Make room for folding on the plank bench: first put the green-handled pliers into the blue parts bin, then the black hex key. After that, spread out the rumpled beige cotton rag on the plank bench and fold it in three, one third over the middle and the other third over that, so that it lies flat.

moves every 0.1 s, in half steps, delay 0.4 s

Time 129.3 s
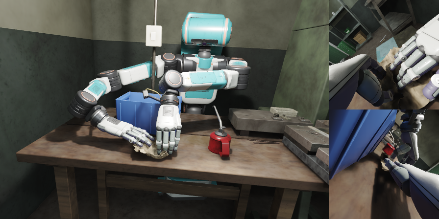C517 R471588400529596496594471482017t556604574i527639594m506633612r482641593l461620581e433543482 L499579391499600501503499600038t515479622i521425622m504427623r487425620l472423607e574527453

R497534500m498504497e504502496 Li500501500m500494502
R499528499m498503498 Lt499500500
Ri500500499m498500500
Lm500493502
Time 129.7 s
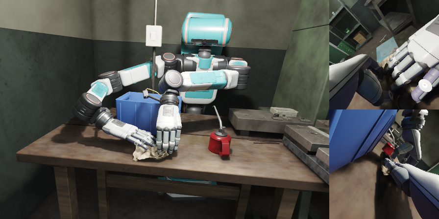C517 R475590399529596495594470482022t556604574i527640592m505641606r482641592l461620581e434545481 L499579391499600501503499600037t515479622i521425623m504427623r487425620l472423607e574527453

Ri501499501
R500510500m498496504 Lt499500500
R500512500i501498502
R500516500i500498503r501499502 Lm500492502
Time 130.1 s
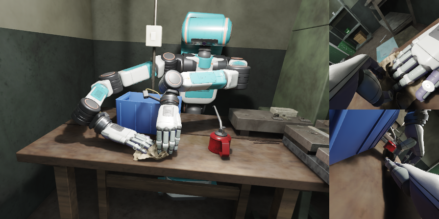C517 R474594399530595495594470482027t556604574i526641591m505651595r482642592l461620581e435545481 L499579391499600501503499600037t515479622i521426623m504427623r487425620l472423607e574527453

R500518500m499495505 L500526500t499500500
R500520500m499495506
Ri501496504m499494507
Rm498494508r501497504
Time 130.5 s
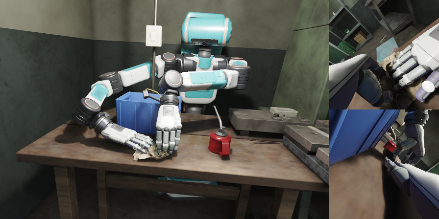C517 R474594399530595495594470482027t556604574i527641590m504651595r482642591l461620581e435545481 L499579391499600501503499600037t515479622i521426623m504427623r487425620l472423607e574527453

R500518500i501495505m498493509 Lm500491502
Ri500495506
Rm498492509r500496504
R499520501i500495506m498492509 L500524500
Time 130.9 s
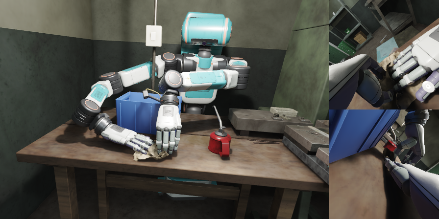C517 R475594399531595495593469482028t556604574i527642590m505652593r482643591l461620581e435546481 L499579391499600501503499600037t515479622i521426623m504427623r487425620l472423607e574527453

R499522501i500495506m498492509 L503516500t500501501
R497524500i500495507m499491510 L503506500m501491503
L504494498
R499522501i500494508m498490511r501496505 L504484498m500492502
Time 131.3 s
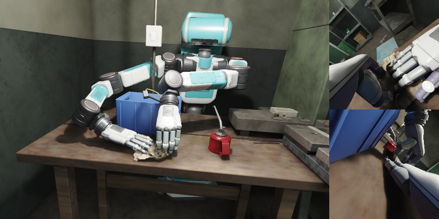C517 R475594399531595494593468482027t556604574i527641590m505652595r482643591l461620581e435546481 L499579391499600501503499600037t515479622i521426623m504427622r487425620l472423607e574527453

Ri500493508 L504476498503506500500m500497500
R497524503m498489512r500495506 L504472498503514500500m499505498
L508468497503520500500m499507498
Ri499493508m498489512 L511466497504526498500t501499499m500507498
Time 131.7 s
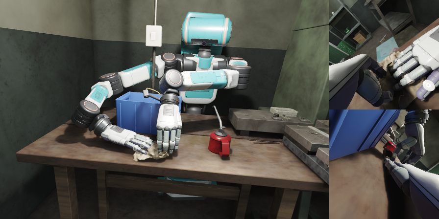C517 R475595398532594494593467483028t556604574i527642590m505652594r483643591l461620581e435546481 L499578391500600502503498600041t514479622i521426623m505421625r487425620l472423607e575526453

Ri499492509m498488513r500495506 L508466497504526498500
L508470497504522498500
Rm497488513r500495506 L506480497504516498500
Ri499492509m497487513 L503490497503510500500
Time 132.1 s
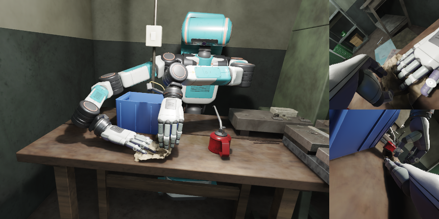C517 R475595398533594494593467483027t556604574i527642590m505651595r483642591l461620581e435546481 L501572391500600503512497599041t514480623i521426623m504422624r487425620l472423607e578523452

Ri499491509r500495506 L501496499
Rm497487513
Ri499491509m497487513
Rr500495506
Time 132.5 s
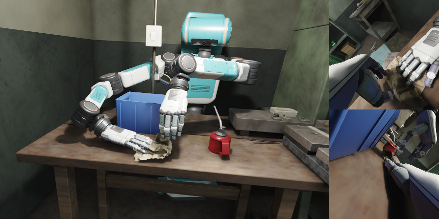C517 R475594398533594494593466483027t556604574i527641591m505651595r483642592l461620581e435546481 L503565391502600506529494595038t515479622i521426623m504426623r487425620l472423607e582521451

Rm497487513
Li500501500r500502500l500502500
Ri499492509m497486514r500495505 L500502500500504500500t500496500i500505500m500504500r500506500l500505500
L500502503500510500500
Ri499491510 L500502506500518500500i500505500m500504500r500506500l500506500e517498497
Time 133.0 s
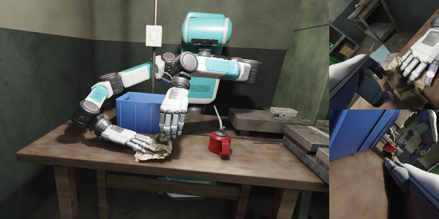C517 R475594398533594494593466483026t556604574i527640592m505650596r482642593l461620581e435546481 L503564391502600506531493595038t515479622i521426623m504426623r487425620l472423607e583520451

L500502511500526500500t500497500i500505500m500504500r500506500l500507500
L502502513499532501500t500497500i500505500m500504500r500506500l500507500
L500500514499536501500t500497500i500505499m500504500r500506500l501506500
Rm498486514 L502502516499538501500t500496500i500506499m500504500r500506500e527494495
